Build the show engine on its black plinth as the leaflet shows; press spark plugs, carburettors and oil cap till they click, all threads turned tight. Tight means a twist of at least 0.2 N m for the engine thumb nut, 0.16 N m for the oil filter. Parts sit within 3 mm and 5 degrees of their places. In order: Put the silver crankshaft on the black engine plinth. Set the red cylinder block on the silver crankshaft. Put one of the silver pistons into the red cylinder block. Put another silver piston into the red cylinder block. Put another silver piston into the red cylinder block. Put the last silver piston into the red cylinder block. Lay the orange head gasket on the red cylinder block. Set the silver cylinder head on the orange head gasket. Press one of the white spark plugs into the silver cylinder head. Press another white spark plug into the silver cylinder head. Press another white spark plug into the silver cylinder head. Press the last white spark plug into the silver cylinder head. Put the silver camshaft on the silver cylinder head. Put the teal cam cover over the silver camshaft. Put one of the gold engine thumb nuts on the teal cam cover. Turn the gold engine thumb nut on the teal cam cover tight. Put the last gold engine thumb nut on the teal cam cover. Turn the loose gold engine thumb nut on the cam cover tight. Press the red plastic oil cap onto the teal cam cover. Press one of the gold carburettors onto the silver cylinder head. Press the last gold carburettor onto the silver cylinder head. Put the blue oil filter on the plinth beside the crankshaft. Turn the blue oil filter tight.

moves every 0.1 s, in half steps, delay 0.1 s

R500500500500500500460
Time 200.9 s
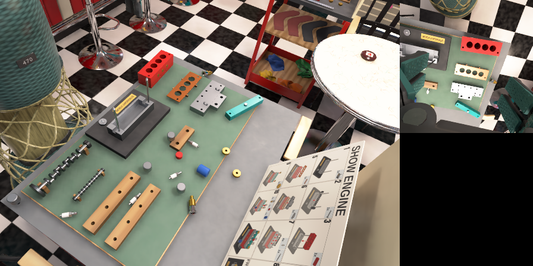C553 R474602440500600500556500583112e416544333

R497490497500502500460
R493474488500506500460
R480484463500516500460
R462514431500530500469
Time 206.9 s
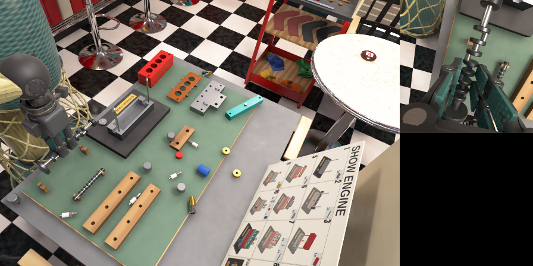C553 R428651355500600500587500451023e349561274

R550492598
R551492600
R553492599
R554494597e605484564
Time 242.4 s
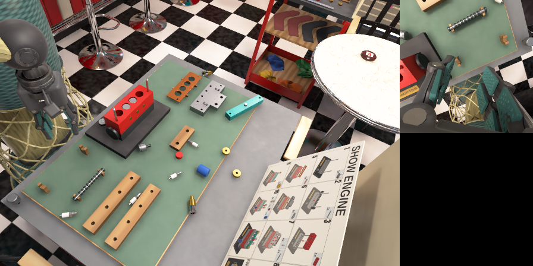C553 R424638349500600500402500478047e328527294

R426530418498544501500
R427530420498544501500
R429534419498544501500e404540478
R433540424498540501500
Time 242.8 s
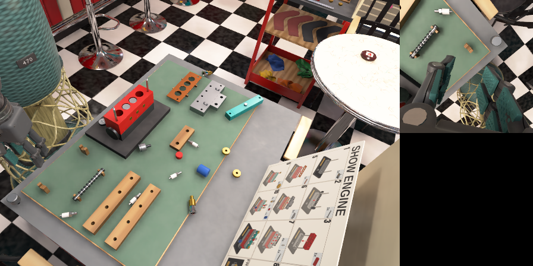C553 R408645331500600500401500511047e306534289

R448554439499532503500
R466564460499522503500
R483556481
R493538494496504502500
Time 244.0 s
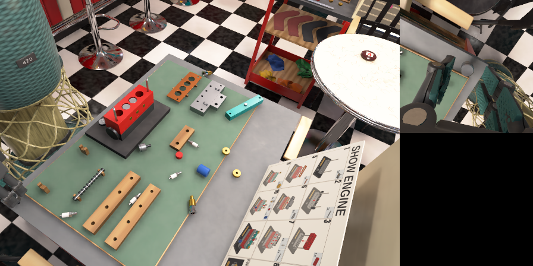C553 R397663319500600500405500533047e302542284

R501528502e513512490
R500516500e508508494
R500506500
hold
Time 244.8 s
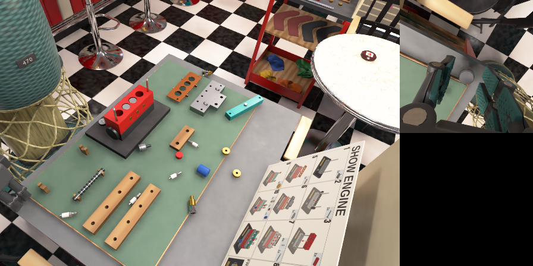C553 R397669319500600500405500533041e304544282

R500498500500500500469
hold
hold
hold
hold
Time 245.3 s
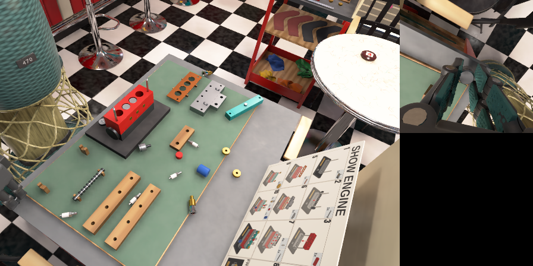C553 R397669319500600500405500533021e304544282

R501480502
R505458507
R524440527500496500500
R547432550500494500500
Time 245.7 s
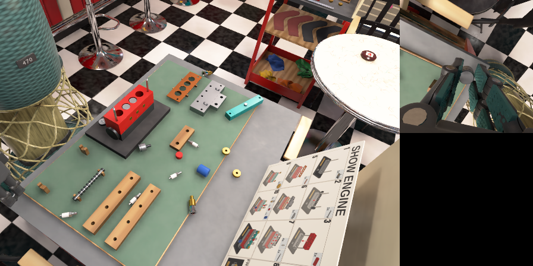C553 R399661321500600500405500532021e303540285

R567438567500492500500
R573446576500492500500
R574450577502492499500e592456533
R575448579502490499500e585464532
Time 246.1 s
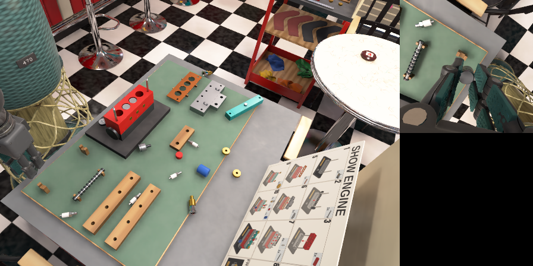C553 R414648337500600499403500526021e321528292

R576450578502490499500
R576450578502490499500
R576450578502490499500
R576448578502492499500
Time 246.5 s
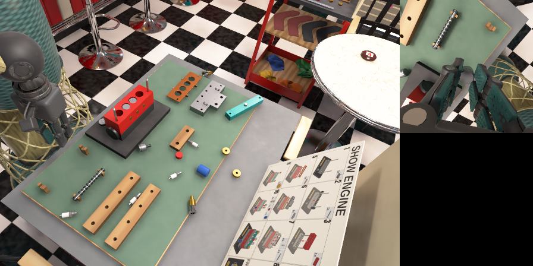C553 R430637353500600499402500519021e339520302

R576450578502492499500
R577450580502490499500
R577454580502490499500e574490542
R576466577502492499500e575494540
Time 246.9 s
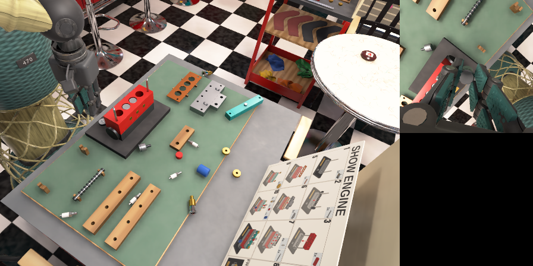C553 R447627371500600500401500512021e356515313

R557506558502494499500
R538544538502496499500
R518558516
R506552504
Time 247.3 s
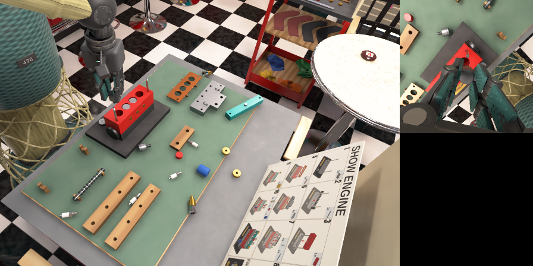C553 R456633380499600500400499509021e370516318

R500540500
R498530501
R500518500
R500506500
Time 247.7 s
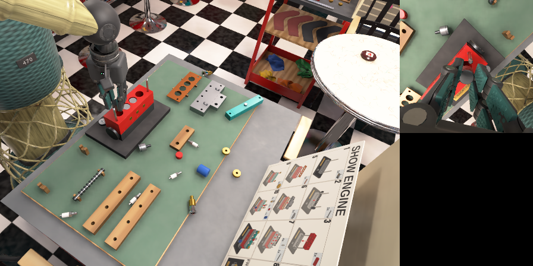C553 R456639380500600501400500509021e373518318

hold
hold
R501510502500498500500
R501520502
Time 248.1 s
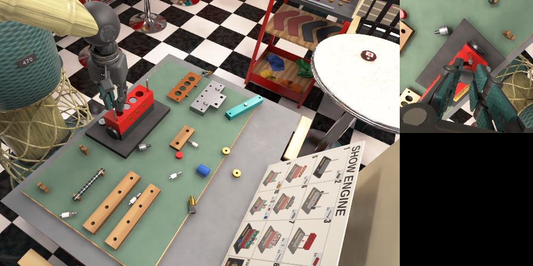C553 R456640380500600501400500508021e374518318

R500524500499500498500
R500524500
R499522503
R501520502
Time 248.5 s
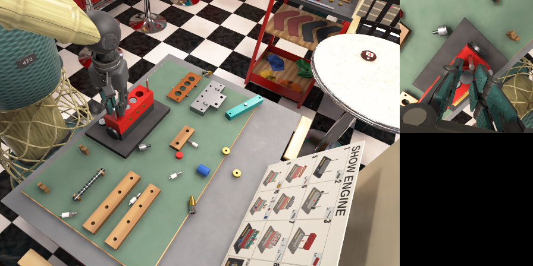C553 R456645380501600500400501508021e376519319

R500518500
R500514500
hold
hold
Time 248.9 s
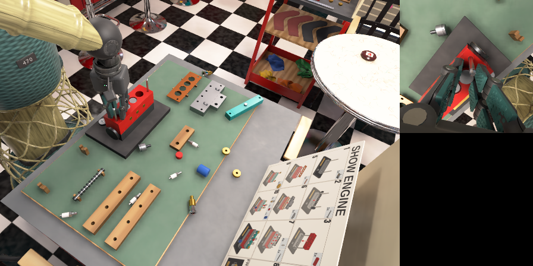C553 R456648380500600500400500508021e378520320

hold
hold
R500500500500500500510
R500500500500500500509
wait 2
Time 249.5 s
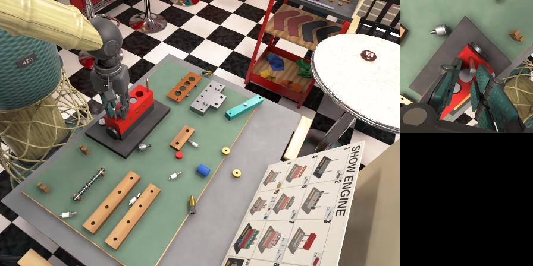C553 R456648380501600500400501508030e378520320

hold
hold
R501484502
R500464500500498500534
R501434497500496500500
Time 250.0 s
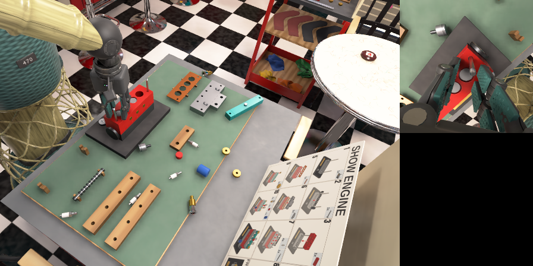C553 R456646380501600500400501508030e376519319

R508416492500488500500
R530418479500466500500
R553440460498444501500
R571484446498426501500
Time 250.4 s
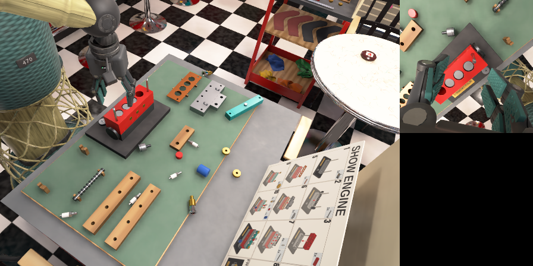C553 R460629377501600500400501490064e371521313

R575526442498420501500
R566562451498428501500
R551584461498444501500
R533598475499462498500
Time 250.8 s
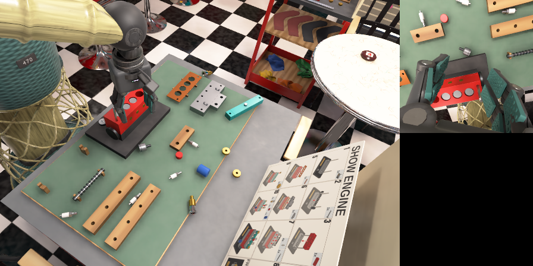C553 R474636365500600500420500441064e381537304

R520602485499478498500
R508596494
R502584499
R498560501e521528493
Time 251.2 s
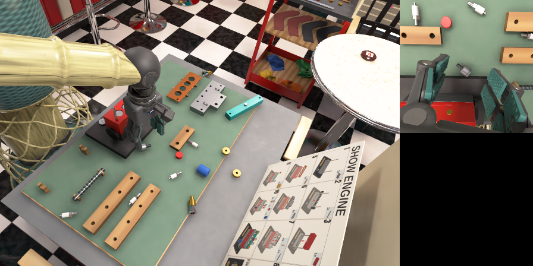C553 R478657363500600500428500430064e390546301

R498536501
R500516500
hold
hold
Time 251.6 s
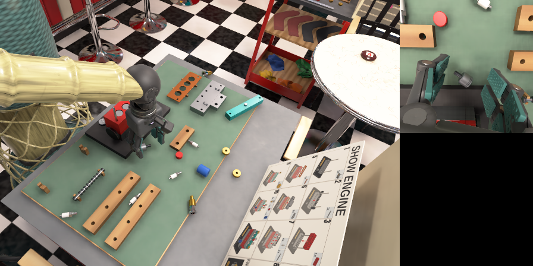C553 R478664363500600499428500430064e391549301

hold
R500512500500502500500
R500526500500504500500
R500534500500504500500
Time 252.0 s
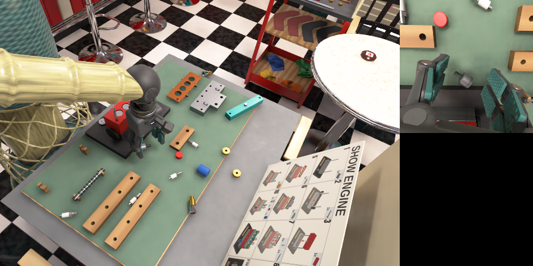C553 R478665363500600499428500431064e392550301

R500534500
R498526501
R498518501
R500508500
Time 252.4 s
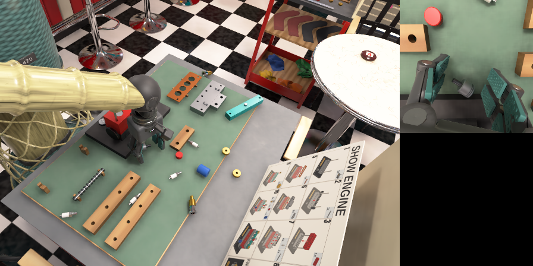C553 R478672363500600499427500432064e395552301

hold
hold
R500500500500500500460
R500500500500500500460
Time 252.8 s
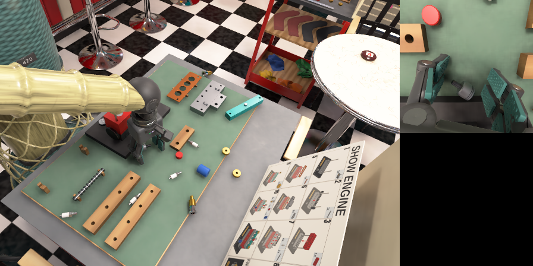C553 R478673362500600499427500432064e395553301

R500500500500500500460
R501498502500500500460
R499498503500500500490
R500500500500500500490
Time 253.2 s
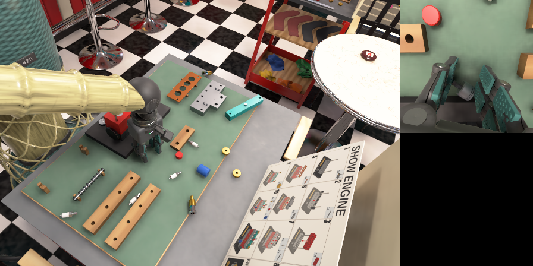C553 R478673363500600500427500432038e395552301

R500500500500500500490
hold
hold
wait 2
R500482500
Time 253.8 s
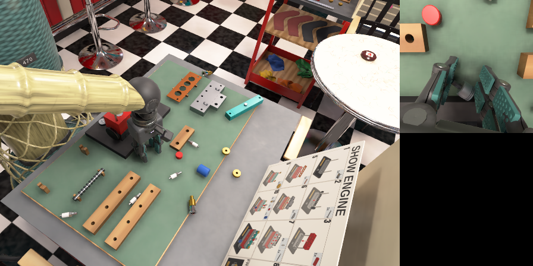C553 R478673363500600500427500432038e395553301

R504466498
R521470487500492500500
R538490477500486500500
R535512479501490502500
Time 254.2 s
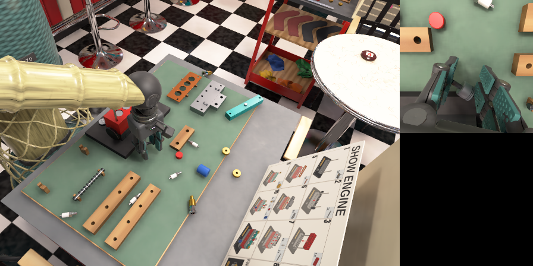C553 R481667361501600500430500429038e394553300

R519526488500494500500
R506524498
R500516500
R498508501
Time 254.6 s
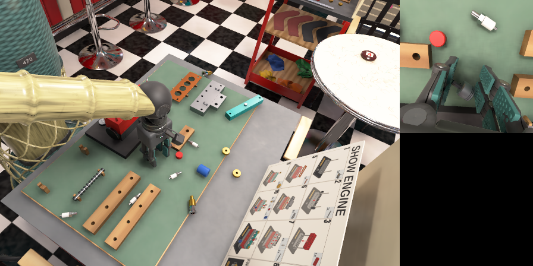C553 R485672358500600500433500426038e396556300

hold
hold
R501500502500500500510
hold
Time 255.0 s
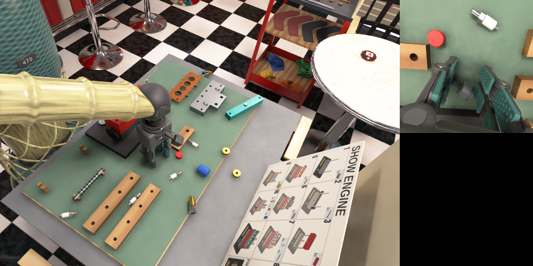C553 R484673358501600500432500426038e396556300

hold
R500498500
hold
hold
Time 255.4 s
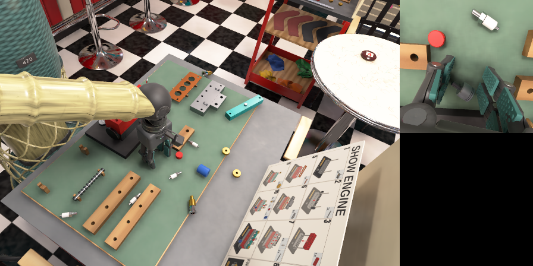C553 R485673358501600500432500426048e396556300

hold
R498484501
R498466501500498500500
R498456501499488492500
R494458502496474480489
